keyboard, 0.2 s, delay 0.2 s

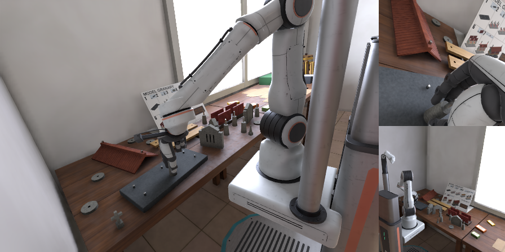R -120 393 588, -2 100 5, -33 -5 94, 22, tips 21 40 177, 35 84 178, 9 83 178, -14 61 79, -31 60 72. Base. Camera 1255, -5 38 92, 99 13 0

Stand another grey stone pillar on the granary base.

> a1 r32 z30 thumb 0 -6 0 index -1 8 0 middle 0 8 0 ring 0 -3 4 little 0 -2 6
